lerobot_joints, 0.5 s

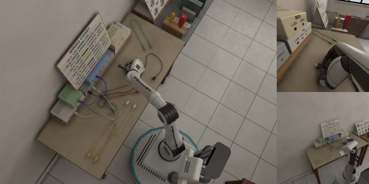R joints 25 20 107 -71 37 119, 636 -369 -2, 44 -6 -89, -13 -99 0, 8, tips 24 45 154, 25 87 157, 9 62 105, -14 57 94, -30 55 84. Torso joints 375. Base. Camera 204 416 1973, 13 -31 -94, -85 -52 6
{"j1.pos": 25.4, "j2.pos": 19.6, "j3.pos": 106.9, "j4.pos": -70.6, "j5.pos": 37.1, "j6.pos": 119.0, "grip.pos": 6, "thumb_x.pos": 24.2, "thumb_y.pos": 44.7, "thumb_z.pos": 154.3, "index_x.pos": 25.2, "index_y.pos": 86.5, "index_z.pos": 156.7, "middle_x.pos": 8.8, "middle_y.pos": 61.9, "middle_z.pos": 105.0, "ring_x.pos": -14.2, "ring_y.pos": 57.0, "ring_z.pos": 93.6, "little_x.pos": -30.1, "little_y.pos": 55.4, "little_z.pos": 84.3, "t1.pos": 374.7, "forward.pos": 0.0, "left.pos": 0.0, "turn_left.pos": 0.0}

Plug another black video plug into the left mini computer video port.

{"j1.pos": 25.4, "j2.pos": 19.7, "j3.pos": 106.9, "j4.pos": -70.7, "j5.pos": 37.0, "j6.pos": 119.2, "grip.pos": 0, "thumb_x.pos": 25.3, "thumb_y.pos": 52.0, "thumb_z.pos": 151.7, "index_x.pos": 26.2, "index_y.pos": 77.2, "index_z.pos": 153.2, "middle_x.pos": 8.8, "middle_y.pos": 61.9, "middle_z.pos": 100.0, "ring_x.pos": -14.2, "ring_y.pos": 57.0, "ring_z.pos": 89.6, "little_x.pos": -29.1, "little_y.pos": 55.4, "little_z.pos": 80.3, "t1.pos": 374.6, "forward.pos": 0.0, "left.pos": 0.1, "turn_left.pos": 0.0}
